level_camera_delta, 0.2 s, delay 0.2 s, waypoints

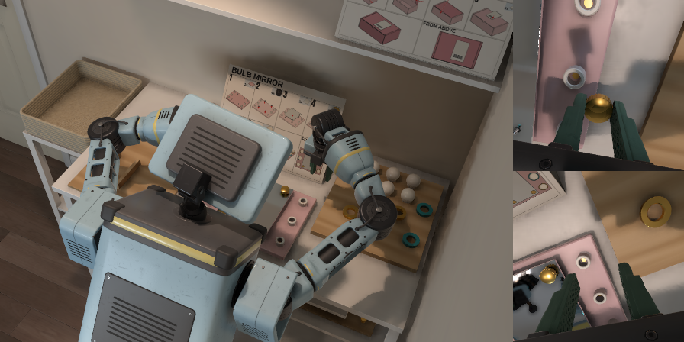R 227 1304 1192, 2 100 0, 82 -1 -57, 43. L -124 1381 1254, 0 100 1, -89 0 46, 27. Base. Camera 1470, 2 74 68, 100 -2 0

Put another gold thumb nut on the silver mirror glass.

R500498500500500500500 L609497369500500500473 B500500500
